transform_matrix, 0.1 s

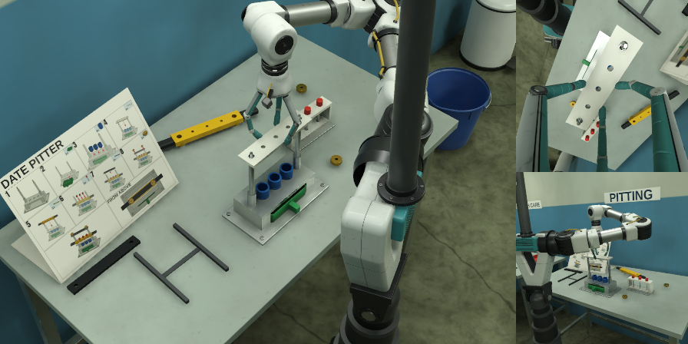R 360 -258 240, 0 -1 -100, 94 -33 0, 61, tips 0 -42 199, 29 18 199, -30 18 199. Base. Camera -115 945 1503, 27 -62 -74, -92 -39 0
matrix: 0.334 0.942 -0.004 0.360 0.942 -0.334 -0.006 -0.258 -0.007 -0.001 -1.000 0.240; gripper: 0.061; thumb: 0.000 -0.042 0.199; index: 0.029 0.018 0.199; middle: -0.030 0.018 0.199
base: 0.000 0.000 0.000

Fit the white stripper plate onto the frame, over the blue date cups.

matrix: 0.334 0.942 -0.004 0.359 0.942 -0.334 -0.005 -0.258 -0.006 -0.003 -1.000 0.227; gripper: 0.046; thumb: 0.000 -0.026 0.197; index: 0.027 0.007 0.197; middle: -0.026 0.007 0.197
